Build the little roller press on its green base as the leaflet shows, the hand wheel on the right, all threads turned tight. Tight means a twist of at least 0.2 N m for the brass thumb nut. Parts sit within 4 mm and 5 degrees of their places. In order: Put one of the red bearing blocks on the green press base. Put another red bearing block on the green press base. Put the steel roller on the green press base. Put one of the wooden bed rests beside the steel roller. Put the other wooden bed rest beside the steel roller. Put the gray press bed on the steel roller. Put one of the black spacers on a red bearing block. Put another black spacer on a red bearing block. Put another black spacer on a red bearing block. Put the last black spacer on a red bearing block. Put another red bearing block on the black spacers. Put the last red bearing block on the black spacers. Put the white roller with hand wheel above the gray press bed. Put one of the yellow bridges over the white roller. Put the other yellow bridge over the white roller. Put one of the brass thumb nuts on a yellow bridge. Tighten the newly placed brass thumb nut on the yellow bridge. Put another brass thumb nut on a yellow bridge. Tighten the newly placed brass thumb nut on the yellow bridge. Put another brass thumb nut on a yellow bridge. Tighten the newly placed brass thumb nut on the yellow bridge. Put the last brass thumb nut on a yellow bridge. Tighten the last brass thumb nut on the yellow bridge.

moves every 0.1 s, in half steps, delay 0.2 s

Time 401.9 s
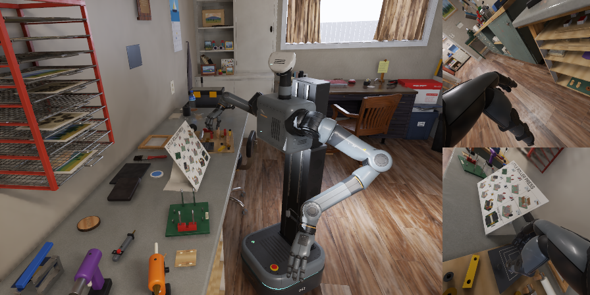C523 R487663712491600496417491445032t517522624i526571624m506571624r485572621e585644690 L570718454500600500546500589096t517513622i529394623m506393625r482393621e659636508

R525504609500558496500 L523528528500494500500e508508529
R525506609500554496500 L523526528501494498500
R527512613500538496500 L522524525500494500500
R530518617502522497500 L520522524500494500500
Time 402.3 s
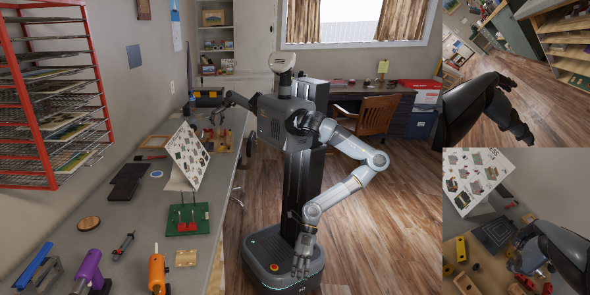C523 R494664738494600498401494491032t517522624i526571624m506571624r485572621e586643690 L576725461500600500540500591096t517513622i529394623m506393625r482393621e661638515

R531532615504510498500 L519520523500494500500
R529546607505502496500 L515518521500494500500
R522562579 L515518518500496500500
R515570552 L513516517500496500500
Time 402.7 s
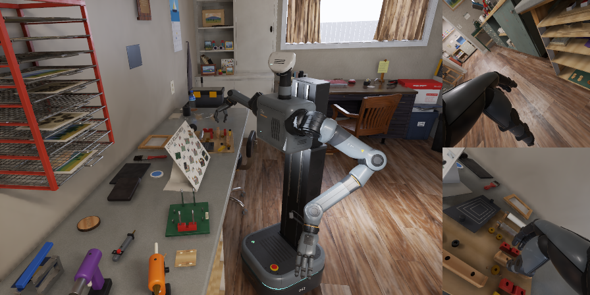C523 R500669760496600499400496501032t517522624i526571624m506571624r485572621e579639697 L580729465500600500537500593096t517513622i529394623m506393625r482393621e662641523

R508566529 L512514515500496500500
R503554514 L510512511500496500500
R502532504501500498500 L506508506
hold
